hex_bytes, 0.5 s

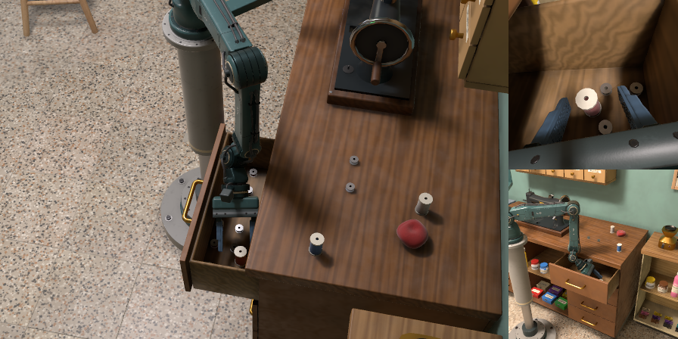R -44 1434 814, 1 63 -78, -100 0 -2, 66. Camera 2087, 0 81 59, 100 0 0

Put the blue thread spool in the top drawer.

A2B8AD52066C7FA93E664
